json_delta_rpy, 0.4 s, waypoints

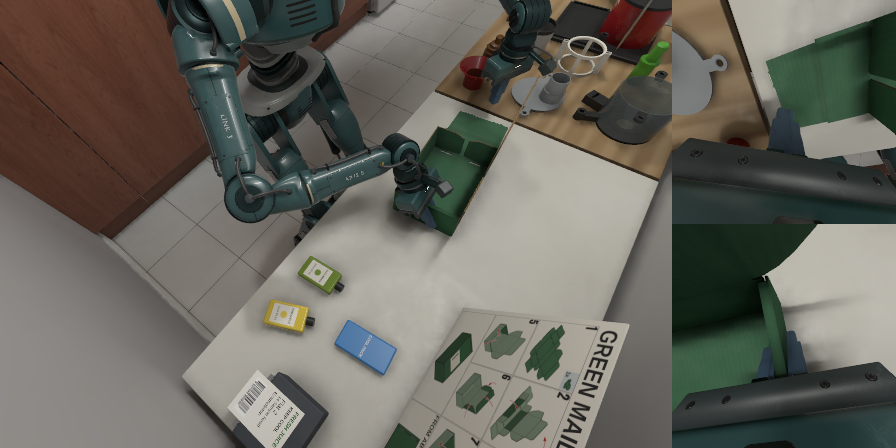R 504 -116 27, 49 4 -87, 7 -100 -1, 9. L 462 263 88, 0 0 -100, -44 -90 0, 0. Base. Camera 599 -526 710, -35 35 -87, 79 61 -8

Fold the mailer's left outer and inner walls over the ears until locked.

{"right": {"position": {"x": -1.4, "y": -1.8, "z": -5.3}, "rotation": {"roll": 0.0, "pitch": -0.8, "yaw": 0.0}, "grip": 0.00}, "left": {"position": {"x": -2.0, "y": 26.1, "z": -24.9}, "rotation": {"roll": 0.3, "pitch": -0.2, "yaw": 16.6}}}
